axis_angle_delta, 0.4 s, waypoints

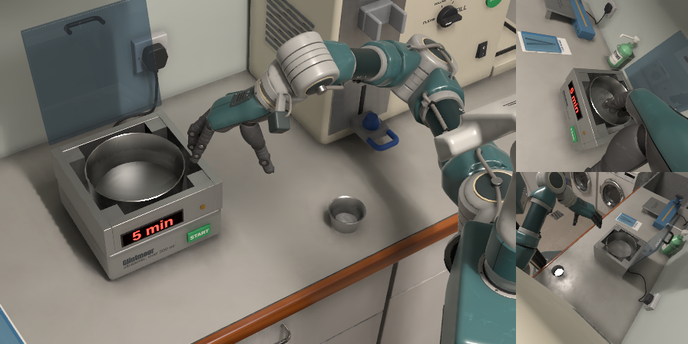R 458 -234 249, 0 0 -100, 100 0 0, 96, tips 15 -12 123, 21 106 124, 4 106 125, -13 107 122, -28 104 102. Camera 224 707 1173, 14 -70 -70, -97 -23 3

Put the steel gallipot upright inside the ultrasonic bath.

position: -10.6 -8.4 -6.6; rotation: 0.35 0.06 0.93 1.5
